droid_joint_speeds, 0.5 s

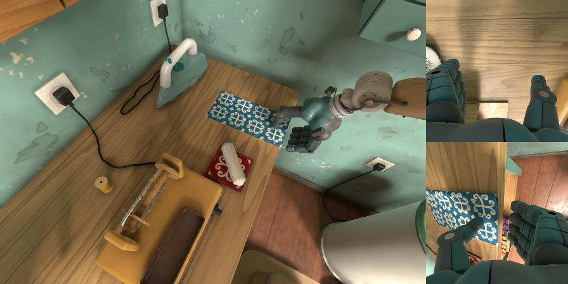R joints -20 45 91 -132 47 -7, 349 -548 5, 41 1 -91, -91 0 -41, 59, tips 0 -45 180, 43 40 183, 14 40 183, -14 40 183, -43 40 183. L joints 52 11 29 14 -78 92, 661 242 77, 1 0 -100, 0 -100 0, 156, tips 0 97 180, 43 -93 183, 14 -93 183, -14 -93 183, -43 -93 183. Torso joints 678. Camera 443 -73 558, 17 -48 -86, -89 -44 7

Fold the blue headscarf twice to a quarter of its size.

[-0.08, 0.02, 0.04, 0.02, -0.05, 0.01, 0.63, 0.000, 0.002, 0.000, 0.000, 0.000, 0.000, 0.000, 0.000, 0.000, 0.000, 0.000, 0.000, 0.000, 0.000, 0.000, 0.00, 0.00, -0.01, 0.00, 0.00, 0.00, 0.00, 0.000, 0.000, 0.000, 0.000, 0.000, 0.000, 0.000, 0.000, 0.000, 0.000, 0.000, 0.000, 0.000, 0.000, 0.000, 0.000]
